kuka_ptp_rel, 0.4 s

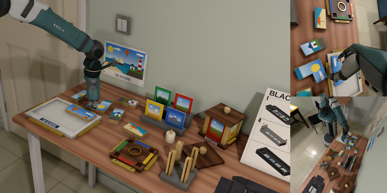R joints -64 47 78 58 114, 301 545 90, -41 41 -81, 50 -65 -58, 41, tips 15 8 124, 15 85 126, 6 44 74. Torso joints 618. Base. Camera 928 -219 664, -40 78 -48, 86 50 11

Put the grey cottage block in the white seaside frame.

PTP_REL {A1 2.68, A2 -5.18, A3 10.53, A4 -22.56, A5 -19.46}
